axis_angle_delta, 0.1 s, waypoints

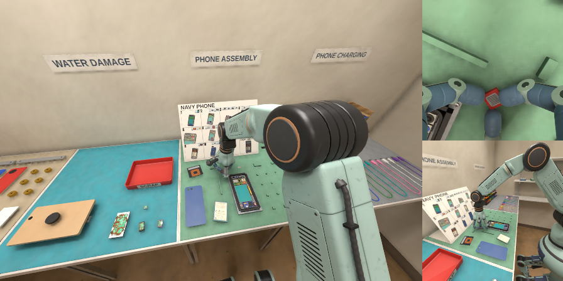R 494 64 0, -2 4 -100, 100 -8 -3, 18, tips 0 -18 132, 14 8 132, -15 9 132. Base. Camera 64 196 576, 76 -12 -64, -16 -99 0

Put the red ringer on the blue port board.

position: -0.1 0.0 0.7; rotation: 0.24 0.40 0.88 0.4; gripper: 0.3; thumb: 0.0 0.3 -0.2; index: -0.3 -0.2 -0.2; middle: 0.3 -0.3 -0.2
base: 0.0 0.0 0.0
